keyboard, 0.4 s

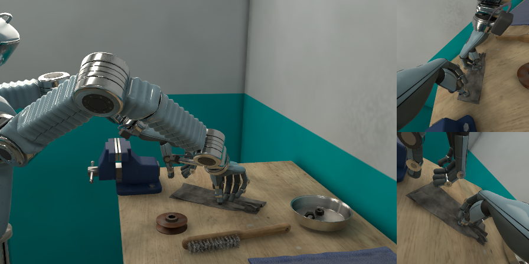R 76 482 1047, -2 100 -3, 39 4 92, 0, tips 15 79 126, 24 92 126, 7 92 126, -11 90 123, -28 93 106. L -44 424 1081, 1 100 0, -97 1 -24, 21, tips 16 -70 129, 25 -108 127, 6 -108 127, -11 -109 123, -28 -112 106. Camera 500, 1 27 96, 100 -3 0

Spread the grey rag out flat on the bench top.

R> d2 r13 w4 thumb 0 1 0 index 0 -2 0
